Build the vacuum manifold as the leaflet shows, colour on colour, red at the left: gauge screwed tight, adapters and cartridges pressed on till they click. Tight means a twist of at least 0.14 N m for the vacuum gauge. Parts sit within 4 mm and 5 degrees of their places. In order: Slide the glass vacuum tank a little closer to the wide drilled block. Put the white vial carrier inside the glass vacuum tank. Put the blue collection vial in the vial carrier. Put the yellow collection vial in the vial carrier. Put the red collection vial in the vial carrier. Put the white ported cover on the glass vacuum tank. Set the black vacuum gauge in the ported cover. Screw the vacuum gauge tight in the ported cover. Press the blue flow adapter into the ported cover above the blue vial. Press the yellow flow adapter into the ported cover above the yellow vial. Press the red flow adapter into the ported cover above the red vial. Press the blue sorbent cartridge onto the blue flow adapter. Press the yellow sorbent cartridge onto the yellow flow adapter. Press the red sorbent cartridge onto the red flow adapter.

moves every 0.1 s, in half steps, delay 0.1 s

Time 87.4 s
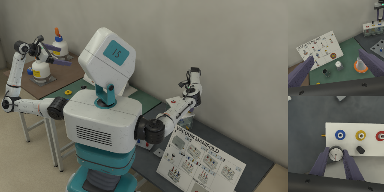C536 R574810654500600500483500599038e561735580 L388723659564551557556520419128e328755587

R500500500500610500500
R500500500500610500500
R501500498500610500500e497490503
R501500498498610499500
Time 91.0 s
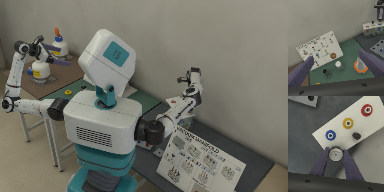C536 R574810654500600500544500590038e562734580 L388724659564551557556520419128e328755587

R500500500499612502500
R500500500498612499500
R498500499498602499514
R498500499500560500508
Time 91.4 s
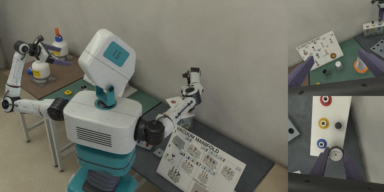C536 R574811654500600500596500529038e561734580 L388723659564551557556520419128e328755587

R498500499499508502500
R500500500500452500500
R500500500500412500500e499498502
R501500498500396500500
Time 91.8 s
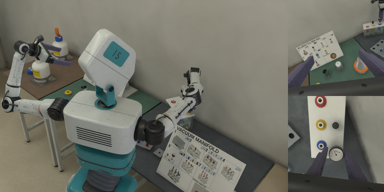C536 R574811654500600500593500536046e561734580 L388724659564551557556520419128e328755587

R500500500500394500500
R500500500500392500500
R500500500499392502500
R501500498499392502500
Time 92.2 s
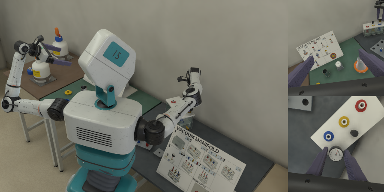C536 R574810654500600500538500592046e561734580 L388723659564551557556520419128e328755587

R500500500502392501500
R500500500502394501500
R500500500500394500500
R500500500500392500500
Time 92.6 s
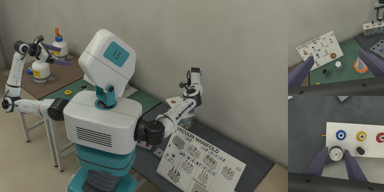C536 R574810653499600500460500592046e562735580 L388723659564551557556520419128e328755587

R500500500500398500484
R500502500500434500500
R500502500500478500500
R500500500500538500500e499492502
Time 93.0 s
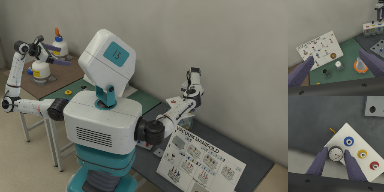C536 R574811654499600500415500553042e562736580 L388723659564551557556520419128e328755587

R500498500500586500500
R500500500498606499500
R500500500498610499500
R500500500498612499500
